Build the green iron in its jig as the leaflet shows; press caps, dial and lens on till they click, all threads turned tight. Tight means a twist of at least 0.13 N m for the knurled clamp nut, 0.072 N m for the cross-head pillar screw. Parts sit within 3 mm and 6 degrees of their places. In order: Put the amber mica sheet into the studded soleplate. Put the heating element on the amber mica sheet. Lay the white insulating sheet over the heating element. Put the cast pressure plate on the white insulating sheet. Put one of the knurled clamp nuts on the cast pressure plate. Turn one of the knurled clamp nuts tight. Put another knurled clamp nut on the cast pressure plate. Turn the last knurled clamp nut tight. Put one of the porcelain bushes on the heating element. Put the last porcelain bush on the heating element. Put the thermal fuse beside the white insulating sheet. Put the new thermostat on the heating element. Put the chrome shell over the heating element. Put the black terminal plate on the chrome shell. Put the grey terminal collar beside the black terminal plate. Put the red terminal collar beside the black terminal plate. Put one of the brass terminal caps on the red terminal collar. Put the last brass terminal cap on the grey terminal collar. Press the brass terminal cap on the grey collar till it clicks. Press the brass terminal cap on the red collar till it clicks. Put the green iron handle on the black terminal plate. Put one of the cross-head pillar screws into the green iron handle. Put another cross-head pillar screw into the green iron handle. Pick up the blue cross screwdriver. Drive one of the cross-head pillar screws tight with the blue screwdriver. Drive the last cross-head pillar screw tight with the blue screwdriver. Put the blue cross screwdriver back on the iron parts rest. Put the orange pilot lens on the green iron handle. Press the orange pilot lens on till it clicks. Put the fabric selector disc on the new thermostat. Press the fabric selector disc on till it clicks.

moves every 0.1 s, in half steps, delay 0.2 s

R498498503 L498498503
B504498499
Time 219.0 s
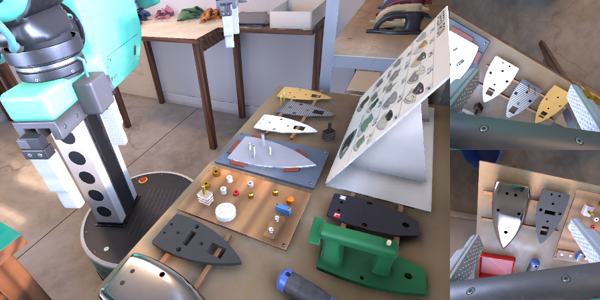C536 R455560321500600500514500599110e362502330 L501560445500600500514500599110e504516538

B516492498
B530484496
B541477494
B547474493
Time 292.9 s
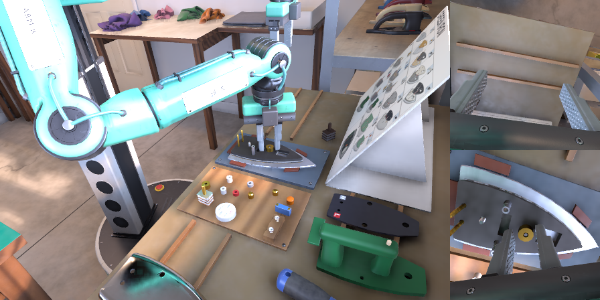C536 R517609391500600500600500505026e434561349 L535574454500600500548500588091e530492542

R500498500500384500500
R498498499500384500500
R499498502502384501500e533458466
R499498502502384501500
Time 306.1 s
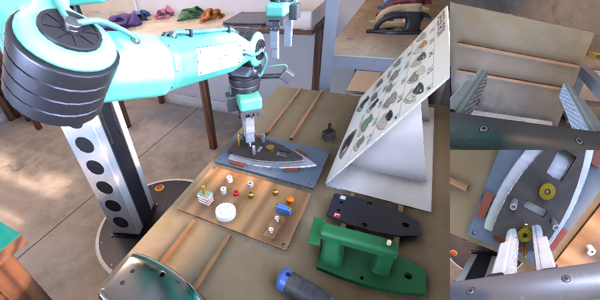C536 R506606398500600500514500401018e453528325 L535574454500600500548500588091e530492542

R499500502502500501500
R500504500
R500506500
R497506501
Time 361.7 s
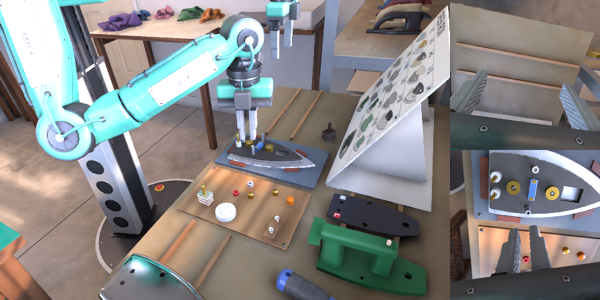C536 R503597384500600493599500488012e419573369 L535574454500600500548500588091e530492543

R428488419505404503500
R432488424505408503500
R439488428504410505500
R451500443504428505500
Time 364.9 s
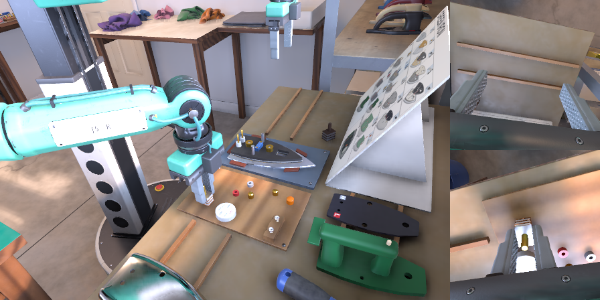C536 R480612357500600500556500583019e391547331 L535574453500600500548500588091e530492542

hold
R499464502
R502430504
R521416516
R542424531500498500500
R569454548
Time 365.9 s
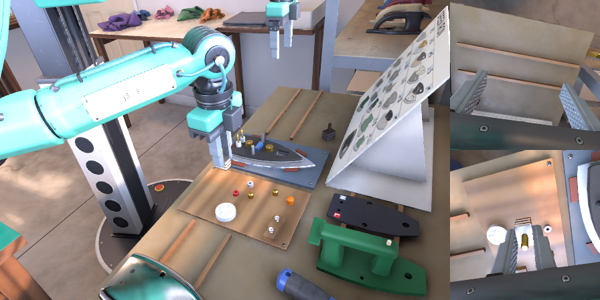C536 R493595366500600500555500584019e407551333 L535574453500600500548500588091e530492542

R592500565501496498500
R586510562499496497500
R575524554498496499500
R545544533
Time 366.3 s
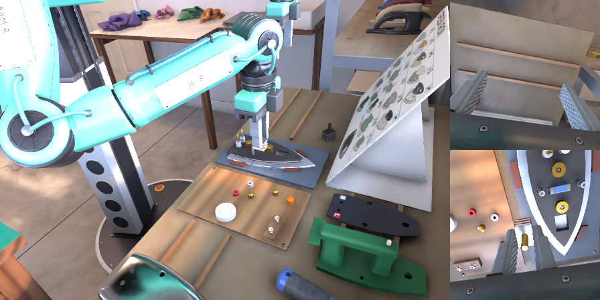C536 R513596380500600501552499585019e429559344 L535574454500600500548500588091e530492542

R516558512
R496542500501500498500
R494516498
hold
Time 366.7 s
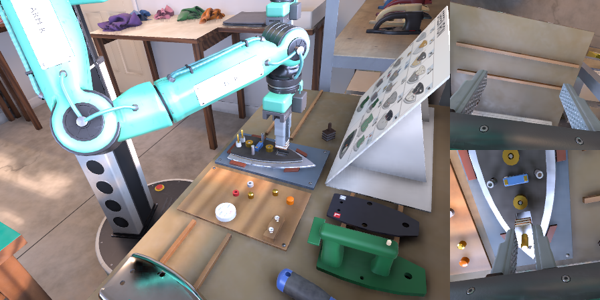C536 R524604387500600500551500586019e438561352 L535574454500600500548500588091e530492542

hold
R501500503
R501504503
R499504502
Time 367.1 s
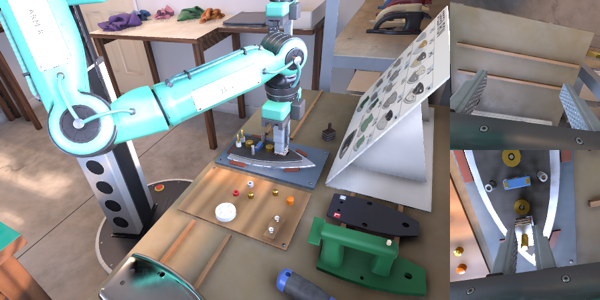C536 R524607387500600501551499586019e437562352 L535574454500600500548500588091e530492542

R499504502
hold
hold
hold
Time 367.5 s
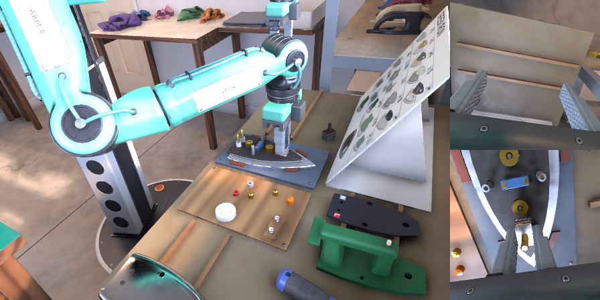C536 R524608387500600500551499586019e437562353 L535574454500600500548500588091e530492542

R497502501
R497508501
R499510502
R499510502
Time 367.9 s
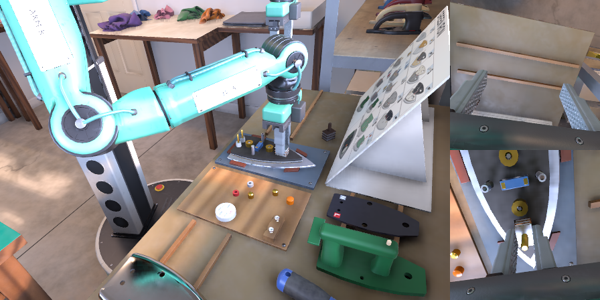C536 R524608387500600500551499586019e437562353 L535574454500600500548500588091e530492542

hold
hold
hold
R499500502500500500540
R499500502500500500540
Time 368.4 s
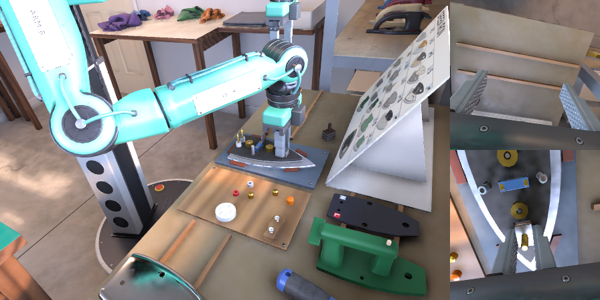C536 R524610387500600501551499586019e437562353 L535574454500600500548500588091e530492542

R499500502500500500540
R498498499500500500540
R498496499500500500540
R497496501500500500525
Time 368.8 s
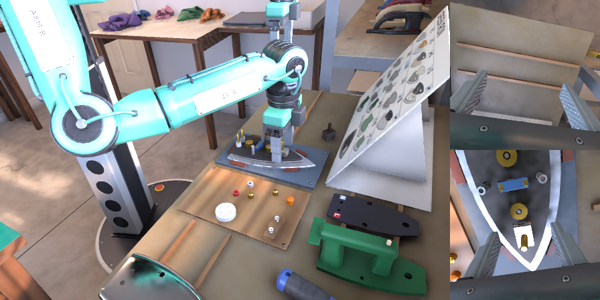C536 R524611388500600501551499586073e437562353 L535574454500600500548500588091e530492542

R499498502
hold
R499482502
R497450501
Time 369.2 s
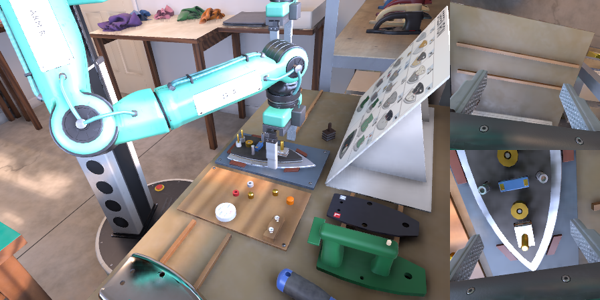C536 R524610387500600501551499586109e437562353 L535574454500600500548500588091e530492542

R486436484
R466446460
R446466435
R436482422
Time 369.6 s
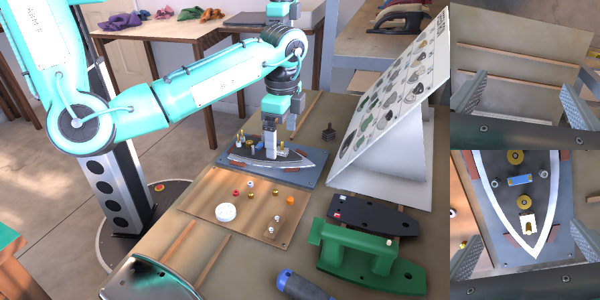C536 R523601385500600501551499586109e437561351 L535574454500600500548500588091e530492542

R431494419500498500500
R431496419e426462437
R430496416
R432496417
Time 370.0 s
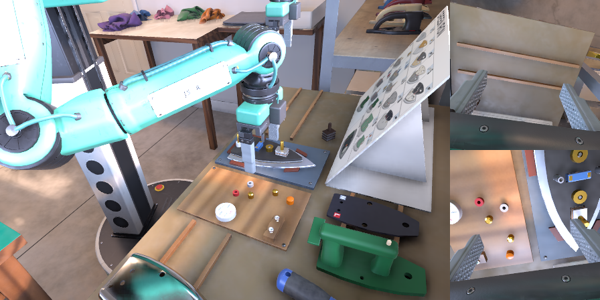C536 R509598369501600501550499587109e424556340 L534574453500600500548500588091e530492542

R432496420
R432496417
R431496419499498502500
R429496417
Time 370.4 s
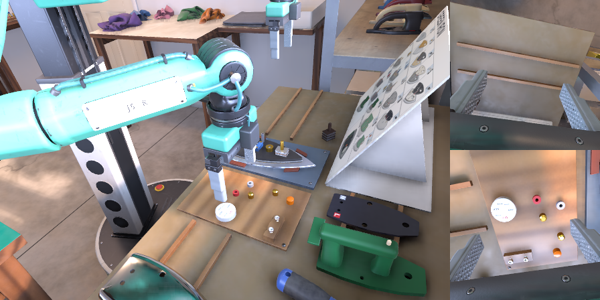C536 R495597351501600501550499587109e407546327 L535574453500600500548500588091e530492542

R431496419
R432494417e435432471
R431494419e438434478
R431496419500498500500e441438484
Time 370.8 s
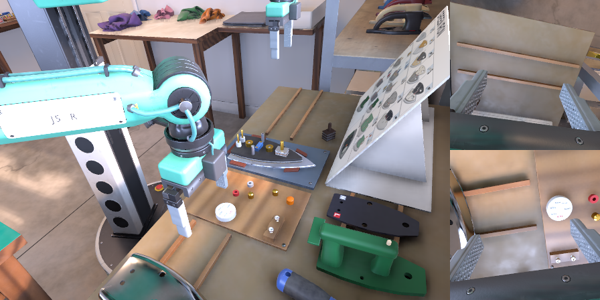C536 R481597333500600500549500587109e391532318 L535574453500600500548500588091e530492542

R431496419e443446493
R431494419e447458502
R442508435497500501500
R465532461
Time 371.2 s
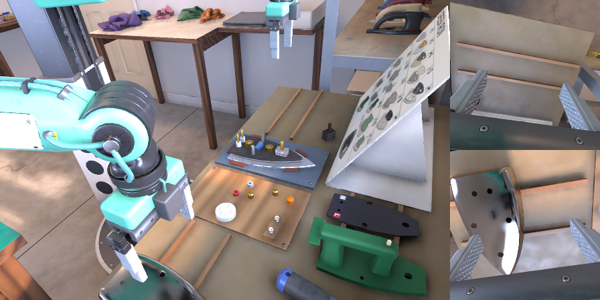C536 R467596316500600501548499588109e378519315 L535574453500600500548500588091e530492543

R485538486
R497518498
hold
R498498503
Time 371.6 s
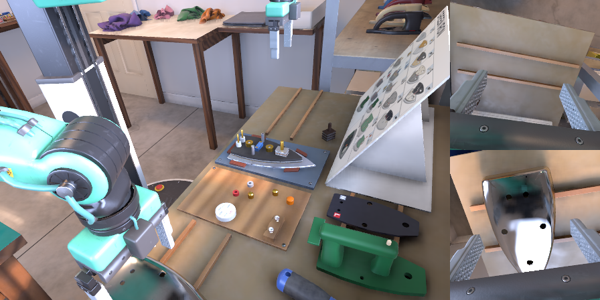C536 R461602308500600500548500588109e373517317 L535574454500600500548500588091e530492543

hold
R497508501
R498526499500502500500
R498538499500504500500
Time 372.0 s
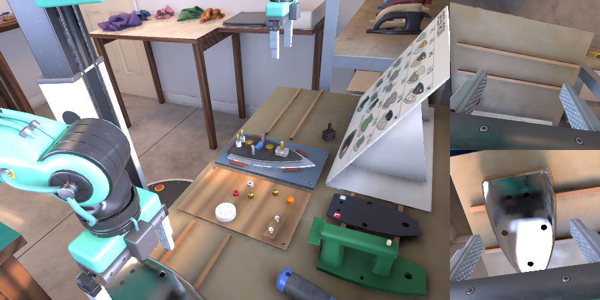C536 R461602308500600500548500588109e373517317 L534574454500600500548500588091e530492543

R498538499
R497534501
R497532501
R498524503
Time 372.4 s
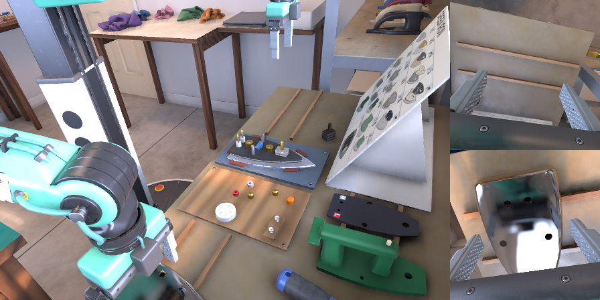C536 R461610307500600500550500587109e374521318 L535574453500600500548500588091e530492542

R498510503
R499500502
hold
hold
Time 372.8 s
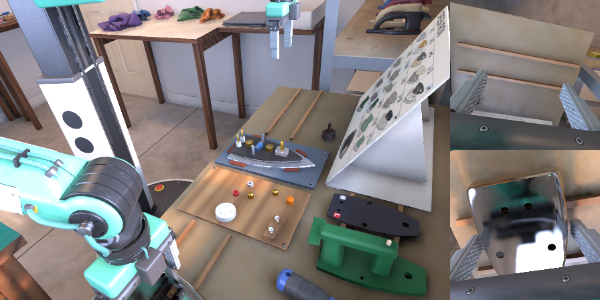C536 R461615307500600500550500587109e375524319 L535574453500600500548500588091e530492543

R499496502500500500481
hold
hold
hold
hold
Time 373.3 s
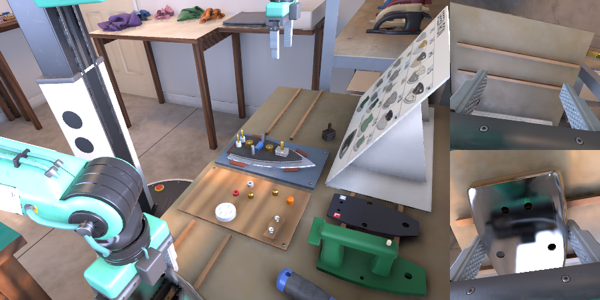C536 R461615307500600500550500587096e375524319 L535574453500600500548500588091e530492543

hold
R499464502
R501432506
R513416525
R524426548
R539452574
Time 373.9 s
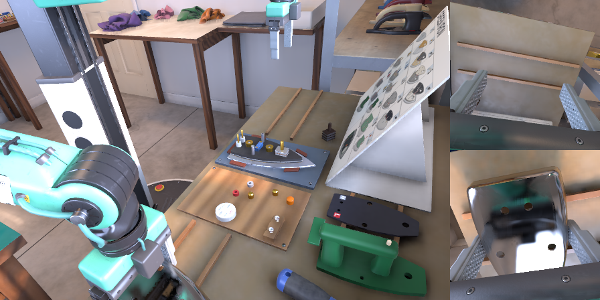C536 R461608307500600500550500587096e374520318 L535574453500600500548500588091e530492543

R548480592
R553496600
R553498600
R552496601
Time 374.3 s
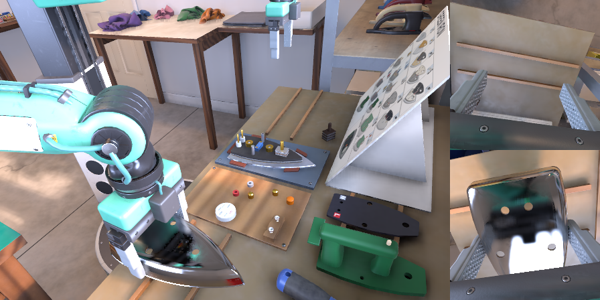C536 R468598321499600500550501587096e378520316 L534574454500600500548500588091e530492543

R552496601
R554498602
R554498602
R553496600
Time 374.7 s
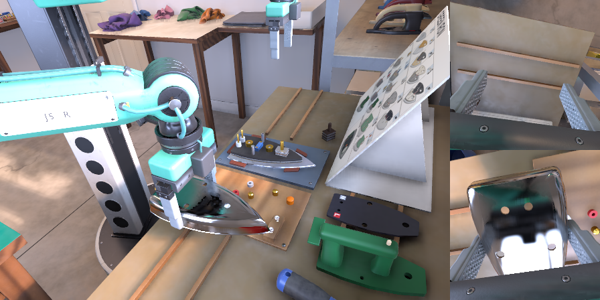C536 R480598342499600500550501587096e390533320 L534574453500600500548500588091e530492542

R553496600
R552496601501502498500
R552498601
R552498601499500497500
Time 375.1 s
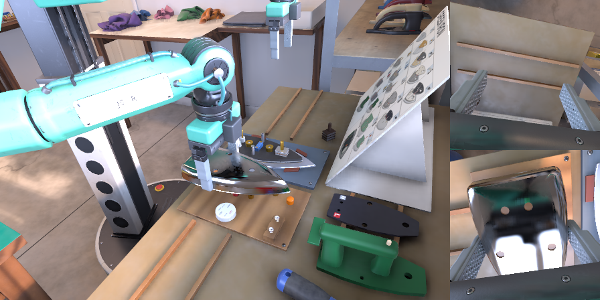C536 R491598363499600500550501587096e404548330 L535574453500600500548500588091e530492542

R553498600
R551502599
R547512591
R528534558
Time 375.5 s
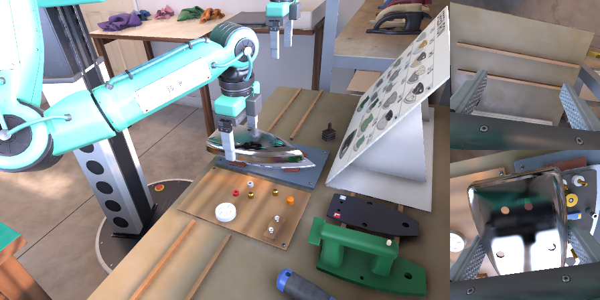C536 R503599384500600500550500586096e420559343 L535574454500600500548500588091e530492542

R509552523
R498540503
hold
hold
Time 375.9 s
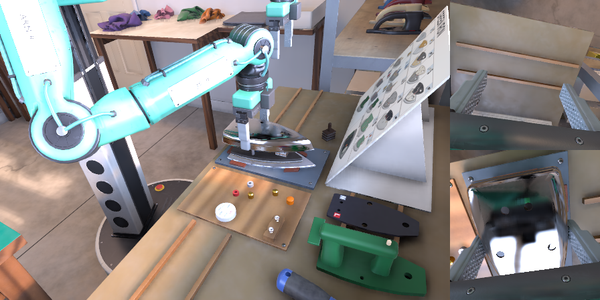C536 R510606396500600500550500586096e428564353 L535574454500600500548500588091e530492542

hold
hold
hold
R498498499
